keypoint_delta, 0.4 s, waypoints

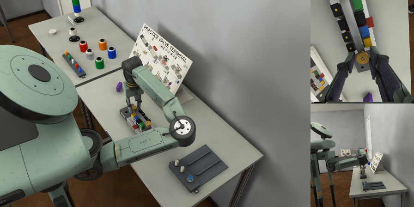R -90 1017 981, 0 100 0, -95 0 -31, 31. Base. Camera 1115, 1 71 70, 100 -1 0

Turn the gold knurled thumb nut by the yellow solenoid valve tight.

R500500500470500477529500523 B500500500
